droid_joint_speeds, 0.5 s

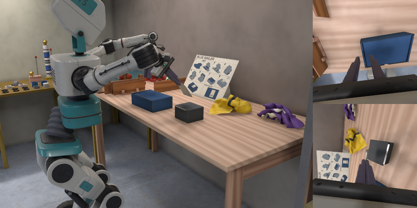R joints 126 50 -108 123 -108 67 -19, 537 -172 209, 70 9 -71, -70 -9 -71, 0. L joints 108 28 -96 54 -71 110 -142, 540 243 172, -21 -3 -98, 17 -99 0, 34. Torso joints 238. Base. Camera -198 -1457 536, 41 87 -29, 90 -43 -2

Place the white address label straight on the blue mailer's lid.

[0.03, -0.84, 0.15, -0.31, 0.14, 0.13, 0.46, 1.00, 0.00, 0.00, 0.00, 0.00, 0.00, 0.00, 0.00, 0.73, 0.000, 0.000, 0.000, 0.000]
